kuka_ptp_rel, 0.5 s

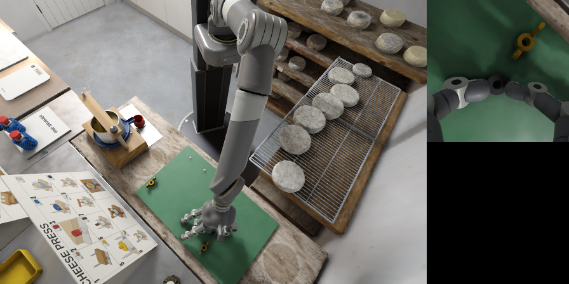R joints 8 65 -18 77 22 23 68, 763 -266 16, 33 -20 -92, -37 -93 7, 17, tips 0 -22 157, 30 110 168, 0 18 160, -30 118 163. Torso joints 907. Base. Camera 827 -331 856, -44 19 -88, 31 95 5

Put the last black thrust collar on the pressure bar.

PTP_REL {A1 -0.06, A2 -2.08, A3 -0.32, A4 1.37, A5 -0.42, A6 0.83, A7 -0.50}
GRIP(1.5)
SET_thumb({thumb_x 0.0, thumb_y 2.7, thumb_z -0.8})
SET_index({index_x 0.0, index_y -5.5, index_z 4.0})
SET_middle({middle_x 0.0, middle_y -3.7, middle_z -1.6})
SET_ring({ring_x 0.0, ring_y -0.9, ring_z 0.8})
